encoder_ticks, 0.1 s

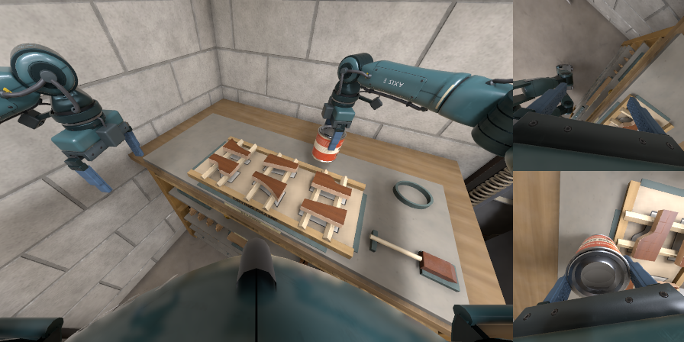R joints 97 33 -99 63 -82 88 -54, 590 -245 145, 0 0 -100, -100 9 0, 84. L joints 87 69 -73 113 -85 104 128, 400 320 194, 0 0 -100, 99 -12 0, 110. Torso joints 354. Base. Head 0 46. Camera 110 0 483, 69 0 -72, 0 -100 0
3154,2419,922,2770,1112,3049,1430,84,3041,2831,1219,3336,1082,3231,3502,110,354,0,0,2048,2048,2571

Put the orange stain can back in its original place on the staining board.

3137,2367,920,2652,1111,3041,1535,74,3041,2832,1219,3337,1082,3230,3502,110,354,0,0,2048,2049,2570
